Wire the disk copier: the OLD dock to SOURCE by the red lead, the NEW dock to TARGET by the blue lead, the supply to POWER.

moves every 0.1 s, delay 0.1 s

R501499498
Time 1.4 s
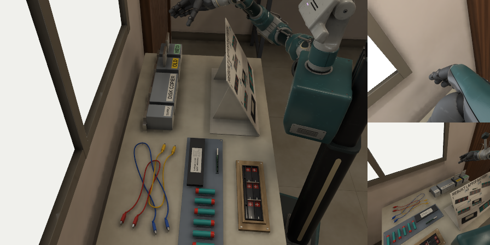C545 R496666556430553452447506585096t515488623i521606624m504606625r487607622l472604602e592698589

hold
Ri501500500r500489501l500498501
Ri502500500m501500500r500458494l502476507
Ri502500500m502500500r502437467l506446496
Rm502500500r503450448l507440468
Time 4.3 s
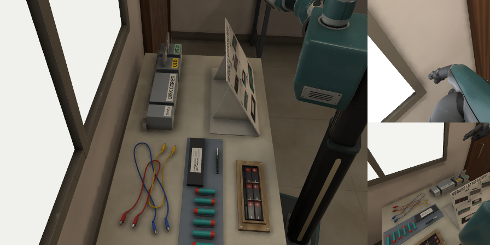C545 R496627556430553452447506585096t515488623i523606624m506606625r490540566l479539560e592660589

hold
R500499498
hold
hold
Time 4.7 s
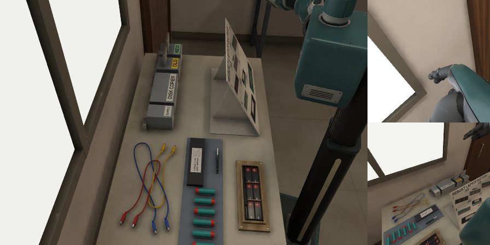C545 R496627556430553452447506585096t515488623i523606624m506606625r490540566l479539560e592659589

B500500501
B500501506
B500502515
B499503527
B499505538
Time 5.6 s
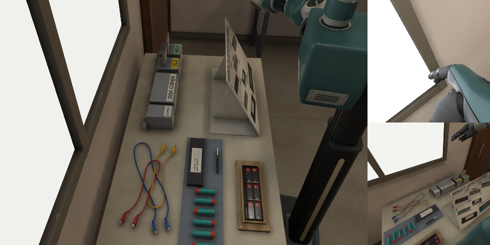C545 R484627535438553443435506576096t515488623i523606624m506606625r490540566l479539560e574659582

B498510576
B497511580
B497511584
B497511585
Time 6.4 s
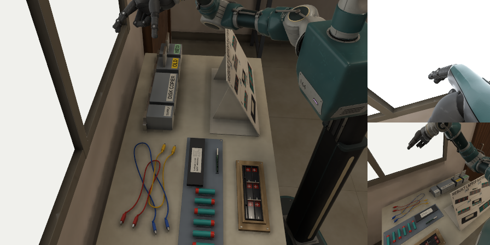C545 R467627458472553420407506537096t515488623i523606624m506606625r490540566l479539560e522659539

B498509570
B498508563
B498507555
B499506546
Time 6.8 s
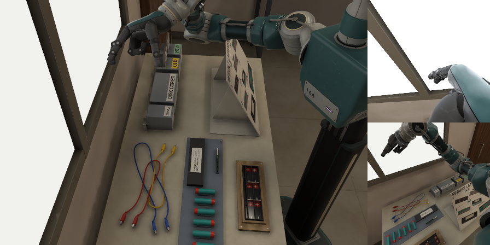C545 R471627426488553416402506518096t515488623i523606624m506606625r490540566l479539560e510659517

B499505537
B499503526
B499502515
hold
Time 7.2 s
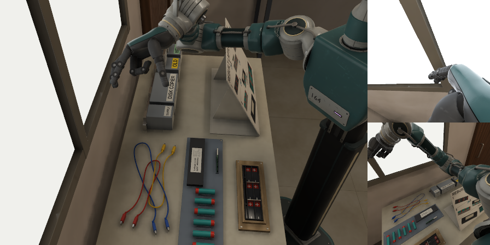C545 R475627410496553416401506509096t515488623i523606624m506606625r490540566l479539560e506659507

hold
hold
R502499499
hold
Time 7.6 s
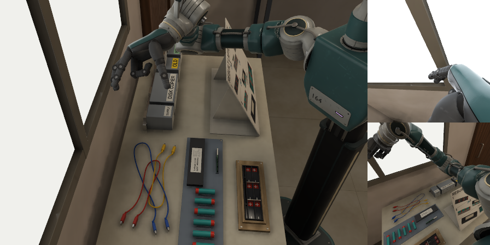C545 R475627410496553416401506508096t515488623i523606624m506606625r490540566l479539560e506659507

hold
R505506494503500499500t500502500i500495501m500498500
R508514487506501497500t500507501i500490501m500493500
R511524477510501495500t500512501i500486501m500488500
R513533471513501493500t500514501i501488500m500488500
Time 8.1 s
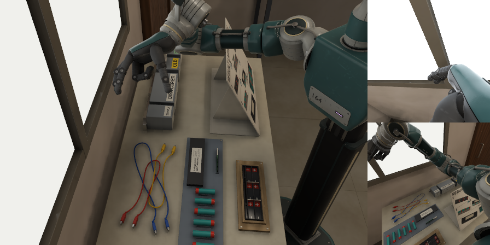C545 R477631407497558419401509510092t515493624i523597626m506601625r490540566l479539560e504659502

R513542468517501492500t500512500i501489500m500488500
R511549468519501492500t500511500i500489500m500488500
R504555473521500492500t500513500i500488500m500488500
R496558481522499493500t500513500i500488500m500488500e498509473
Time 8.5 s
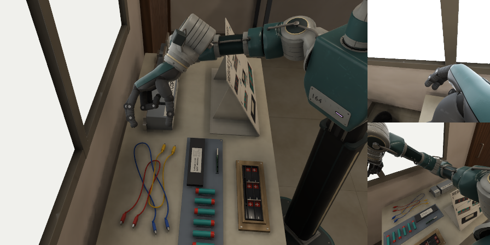C545 R481650395504576435402517514060t515509624i524582626m506585625r490540566l479539560e500660487

R487558494521498494500t500511500i500488500m500488500
R481558503519498494500t500509500i500487500m500488500
R478558509517498493500t500509500i500494500m500488500
R479558509516499491500t500510500i500495500m500495500
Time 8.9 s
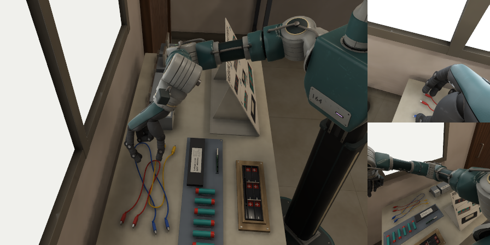C545 R475675394513591460404522517031t515522625i524566626m506570625r490540566l479539560e501664483

R479559508515500490500t500504500m500495500
R479559508515501490500t500504500e503513486
R476558508514500491500t500507498i499495499m500495499r500500499l500500499
R473557508512499492500t500502500i500499500m500499500r500501500l501500500
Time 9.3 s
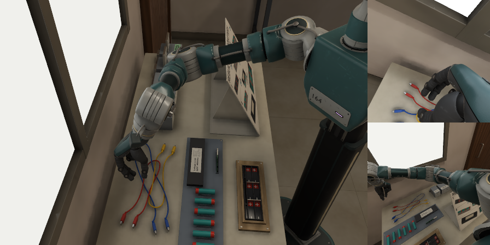C545 R466700398527594480408531522019t515530625i524563626m506563626r490540566l479539560e502668477

R468554508511498495500r500501500
R466552507510496497500r500500501
R470547504508495499500i500501500
R476542503505496500500
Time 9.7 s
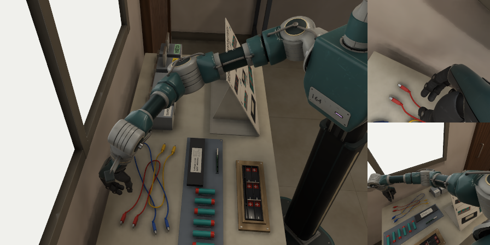C545 R453723401536593496410536524017t515531625i524562626m506563625r490540567l479539560e503670467

R485532500502497501500r500500499
R493522499501499502500
R499510498
hold
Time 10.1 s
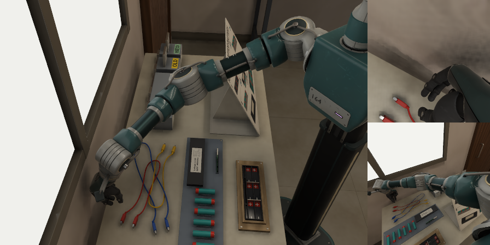C545 R447735402536593501409535522017t515531625i524563626m506563625r490540566l479539560e504672461

R501499499
hold
hold
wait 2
R503498500
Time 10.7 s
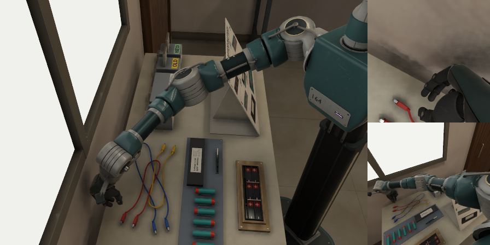C545 R447736401535594501409534522017t515531625i524563626m506563625r490540566l479539560e505672461

R503498500
hold
hold
R503507500
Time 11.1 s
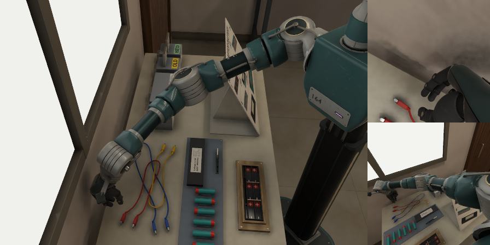C545 R447735402535594501409534522017t515531625i524563626m506563625r490540566l479539560e504672462

R504514499500501500500
R505517499500502500500
R504513499
R503508500
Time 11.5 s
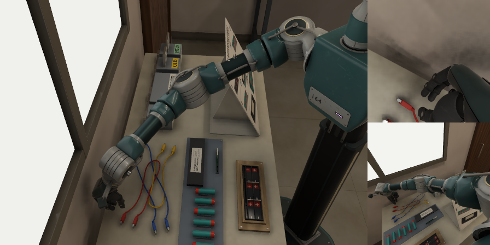C545 R448741401535594500409534524017t515531625i524563626m506563625r490540566l479539560e506674460

R502502500500501500500
hold
hold
hold
R501501499
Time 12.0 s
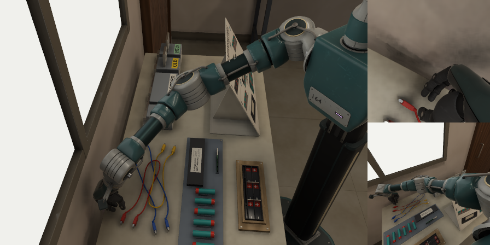C545 R448742401535594500409534524017t515531625i524563626m506563625r490540566l479539560e506674460

R500502497
R499503496
R499503495
R499503496500500501500
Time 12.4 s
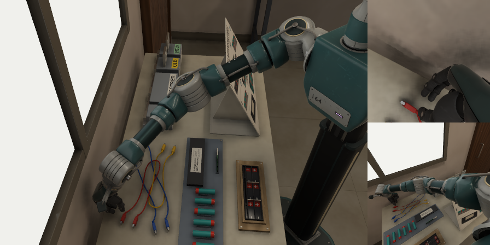C545 R447744400536593500409535524017t515531625i524563626m506563625r490540566l479539560e506674457

R500503497
R500503499
R501504499
R501503499
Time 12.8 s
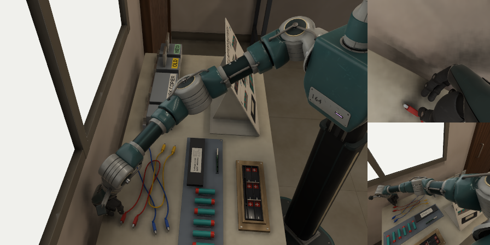C545 R447746399535594500409534524017t515531625i524563626m506563625r490540566l479539560e507674455

R502503500
R502502500
R502503500
R501503500
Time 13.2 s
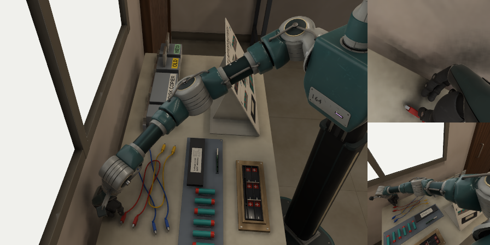C545 R447747399535594500409534524017t515530625i524563626m506563625r490540566l479539560e507675454

R502499500
hold
hold
hold
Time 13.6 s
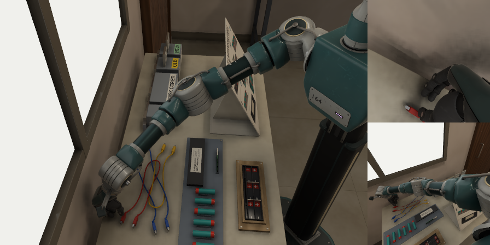C545 R447747399535594500409534524017t515530625i524563626m506563625r490540566l479539560e507675454

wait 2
R502500500
R503501500
R505501500
R507501499t500501499
R508501499500500500500
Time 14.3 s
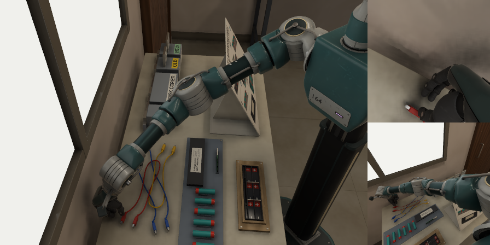C545 R448747398535594499409534524017t515531624i524563626m506563625r490540566l479539560e507675455

R509502499
R509502499
R509503498
R509504498t501500501
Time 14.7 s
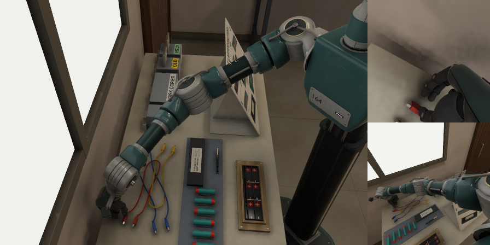C545 R451747398535594499409534524017t515530624i524563626m506563625r490540566l479539560e507676457

R508503499
R503501500
R498500501
R495500502t500502500
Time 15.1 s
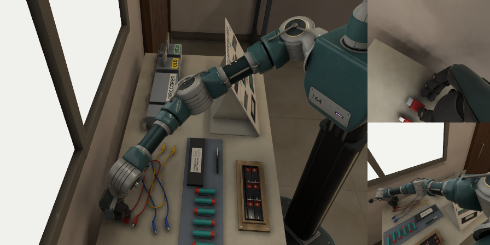C545 R452748397535594499409534524017t515530625i523561625m506563625r490540566l479539560e508676457

R494500502
R494500502t500503499i500502500
R494500502
R497500502t500504499i500503500
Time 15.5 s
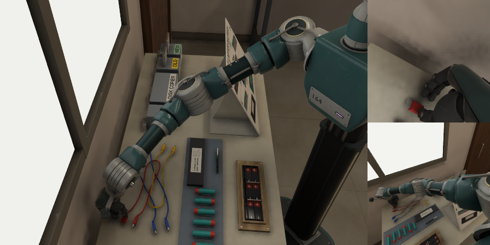C545 R449748398535594499409534524018t515529625i523562625m506563625r490540566l479539560e508676455

hold
Rt501504499i501502501
hold
hold
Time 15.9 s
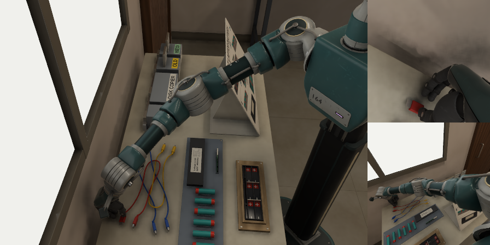C545 R448748398535594499409534524017t515531624i524563625m506563625r490540566l479539560e508675455

hold
hold
hold
hold
R505501497500494501500
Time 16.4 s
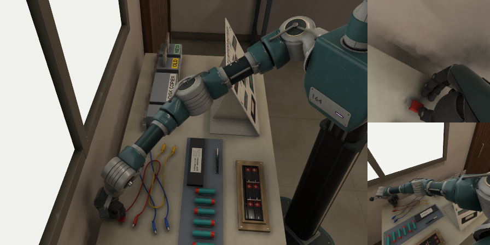C545 R448748398535594499409534524016t515531624i524562625m506563625r490540566l479539560e508675455

R508501494500489502500
R510502495501490506500
R511503497502496510500t500501500
R510503498503499513500t500499501i500502501
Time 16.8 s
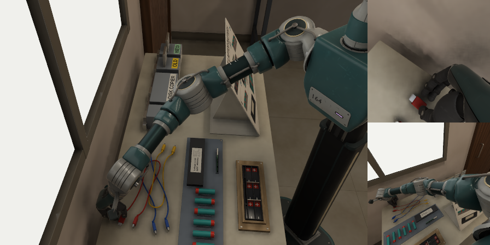C545 R450748397527596504405526515014t516534624i524563625m506563625r490540566l479539560e507677459

R509504499503500513500
R506504499502500509500t500498500
Rt500498500i500501500
R503504500
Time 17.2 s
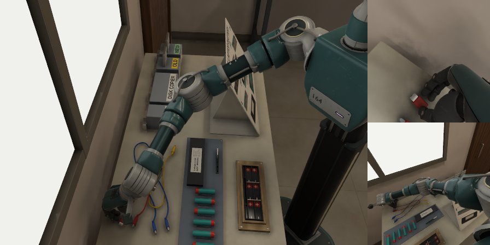C545 R451748397514599506402513516016t515532624i524564626m506563625r490540566l479539560e508678462

R503503500500499499500t500498501
hold
Ri500499500
Rt500499500
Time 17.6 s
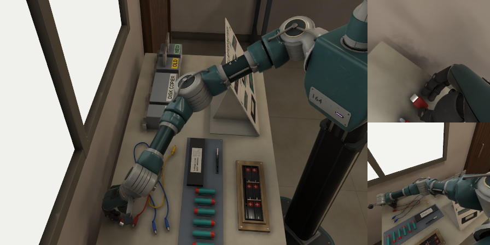C545 R451748397514599506402513515018t515530625i524564626m506563625r490540566l479539560e508678462

hold
hold
Rt500501500i500499499
R503503500500501500500
R504503501500509496500
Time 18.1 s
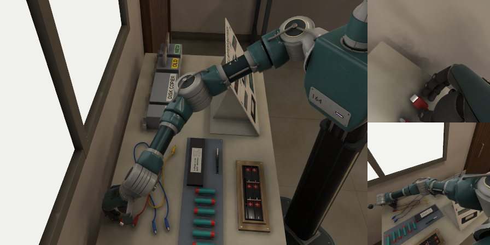C545 R451748397514599506402513515018t515530625i524563625m506563625r490540566l479539560e508678462

R505502501499519493500
R506502500499517495500t500502500
R507502499500509500500t500502499i500500501
R507503500502502504500t500501500
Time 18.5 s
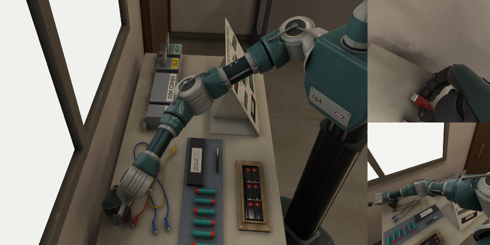C545 R452748396520598501408519533017t515531625i524562625m506563626r490540566l479539560e508678458

R506504500503500505500i500500501
R505504500502500504500t500499500
hold
hold
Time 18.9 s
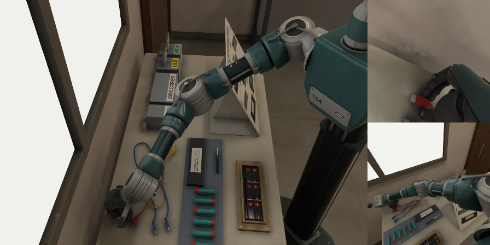C545 R453749396514599503407512534016t515531624i524562625m506563626r490540566l479539560e509679458

Ri500501500
hold
hold
Ri500502501
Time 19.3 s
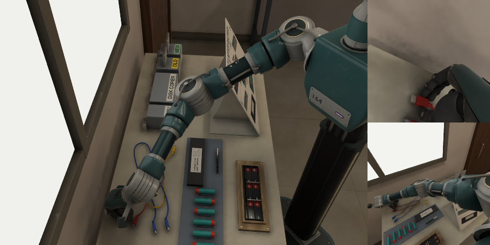C545 R453749396513599503407512534017t515531624i524562625m506563626r490540566l479539560e509679458

hold
hold
hold
R504506499503489504500e496494505
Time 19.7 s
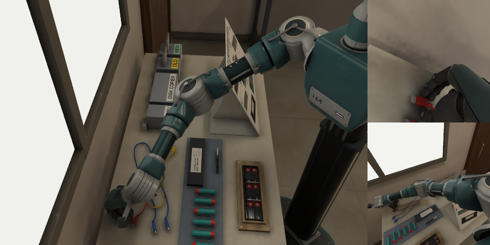C545 R453749396513599503407512534017t515531624i524562625m506563626r490540566l479539560e509679458

R505507499504480507500t500503500i500498501m500497500
R506507499503484505500t500505500i501496500m500495500
Rt501500500i501501500m500494500
R505507498501498499500t500502499i500498499m500499499
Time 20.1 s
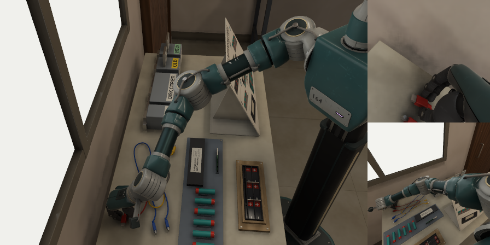C545 R453749397504600508402503517014t515531625i524561626m506560626r490540566l479539560e507677462

Rt500510497i499495499m500497498r500500499l500500499
Rt501518495i499491498m500494497r500500497l500500497
Rt502522493i499488497m500491496
R506505498r500500497l501500497
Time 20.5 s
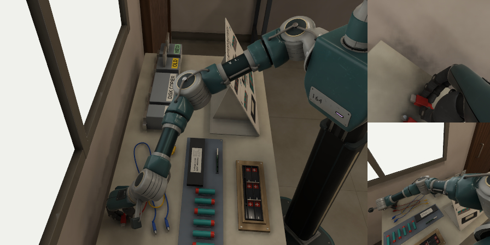C545 R453749397504600509401502517010t515534624i523560625m506558625r490540564l479539558e507677462

R505502498t503521492r500500497
R505497498i498487496m499491496l500500498
R504490499r500500497l500500498
R503484499500500500500
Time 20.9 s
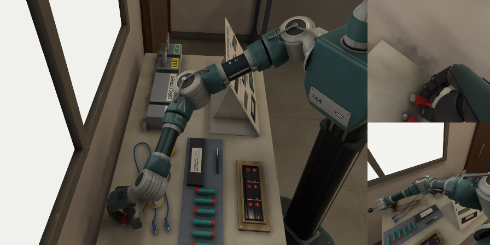C545 R454748396505599509401504516009t515535624i524560626m507558625r491540561l479539555e506676463

R502481500r500500497l500501498
R502488501
hold
Rr499501499l500501499
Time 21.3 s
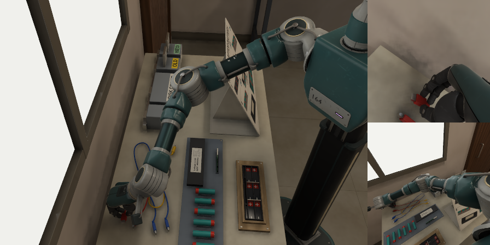C545 R454743396505599509401503516008t514536624i524560626m506556624r491540558l479540553e505674464

R501499499
R502498500500499500500
R505493506500497500500m499492496r500501499l500501499
R508487513500493501500
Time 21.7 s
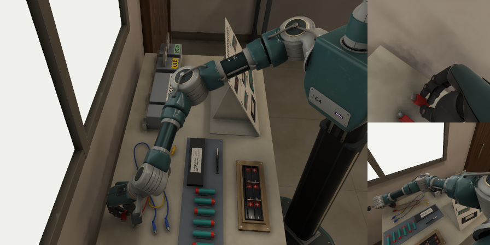C545 R454742397505599509401504514008t514536624i524560626m506556624r490541557l478541552e505674466

R513479525500490501500
R518473535500487501500r500502499
R523471544500486501500
R527473550499486501500
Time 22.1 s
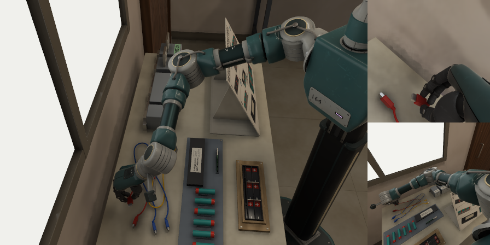C545 R460732410501600509400501498008t514536624i524560626m506556624r490543556l478542551e503668487

R529478554499488500500
R529482557499490499500
R529486558499493499500
R528489559498495499500
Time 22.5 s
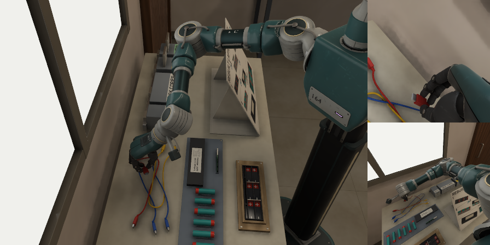C545 R470724430499600507401500484008t514536624i524560626m505556624r490543556l478542551e507661508

R527492559498496498500
R526495560499497498500
R525497561500498498500
R523497561
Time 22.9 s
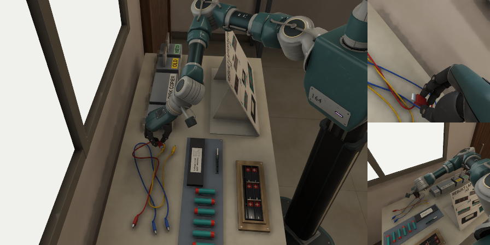C545 R481721458500600506402501478008t514536624i524560626m505556624r490543556l478542551e525646537

R521497561501499499500
R519498562502499499500
R517498562504498499500
R515497563505497499500
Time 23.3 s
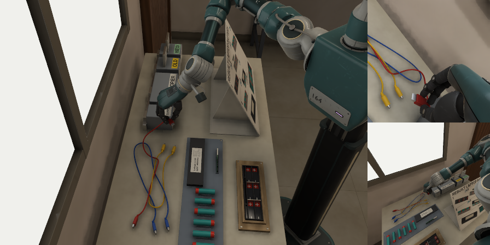C545 R488721484501600509403503477007t514536624i524560626m505556624r490543556l478542551e543630550

R512495562506497500500e543465512
R509494563507496501500
R506492563508495501500
R503491562509494501500
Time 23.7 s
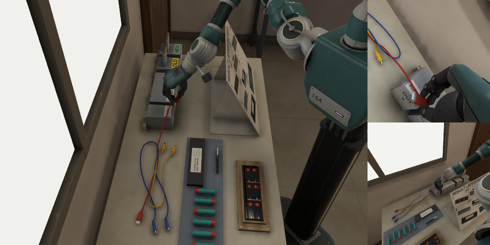C545 R492718510499598518404505471007t514536624i524560626m505556624r490543556l478542551e559615553

R500490554509493502500
R499490546509493502500e516485498
R498492533508495502500e512493500
R498494521505496501500e508498501
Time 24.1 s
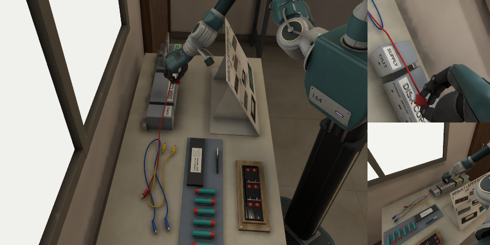C545 R491714531494595529407506463007t514536624i524560626m505556624r490543556l478542551e567608553

R499497509503498500500e503501501
hold
hold
R501500499
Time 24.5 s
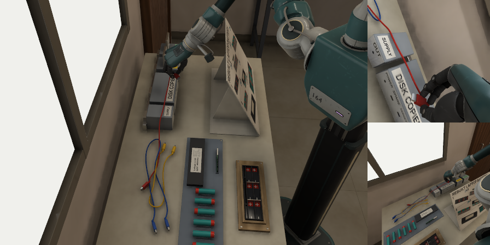C545 R490714533494595532408507462007t514536624i524560626m505556624r490543556l478542551e568608553

R501500499500501501500
R500500501499506501500
R500500502498513501500
R500502504497521501500
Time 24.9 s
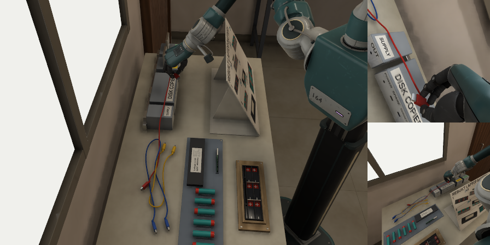C545 R490714534496595531405505470007t514536624i524560626m505556624r490543556l478542551e569610554

R500504505496527501500
R501506507497531501500
R503508508498532502500
R504511509500532502500
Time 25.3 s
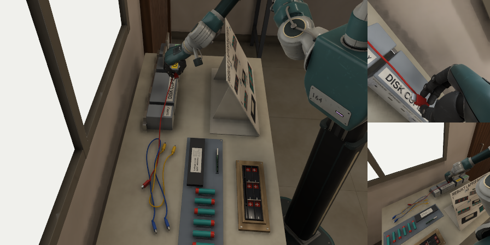C545 R491716537506597525401503511007t514536624i524560626m505556624r490543556l478542551e568617556

R506513509501531502500
R507515510502531502500
R509516510504531502500
R509516510506531501500
